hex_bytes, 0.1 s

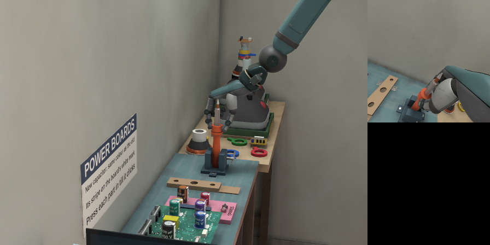R 101 525 1601, -17 96 -21, -89 -6 45, 14, tips 16 26 124, 15 67 126, 6 43 74. Camera 657, 0 31 95, 100 -2 0

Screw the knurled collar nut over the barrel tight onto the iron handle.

8008008007F0826839FFF80D8CF7C18197407B28018007D8
